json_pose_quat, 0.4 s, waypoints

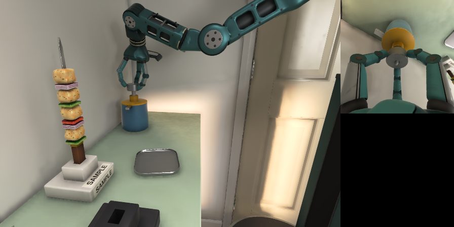R 668 -51 185, 17 6 -98, -9 100 4, 51, tips 0 -34 152, 29 17 152, -29 17 152. Camera 381 635 294, 18 -93 -30, -98 -19 0
{"arm": {"position": [0.668, -0.051, 0.185], "rotation": [0.087, -0.042, 0.995, 0.025], "gripper": 0.051, "thumb": [0.000, -0.034, 0.152], "index": [0.029, 0.017, 0.152], "middle": [-0.029, 0.017, 0.152]}}

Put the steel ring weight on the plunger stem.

{"arm": {"position": [0.666, -0.054, 0.219], "rotation": [0.094, -0.041, 0.995, 0.019], "gripper": 0.095, "thumb": [0.000, -0.057, 0.153], "index": [0.049, 0.029, 0.152], "middle": [-0.049, 0.028, 0.152]}}
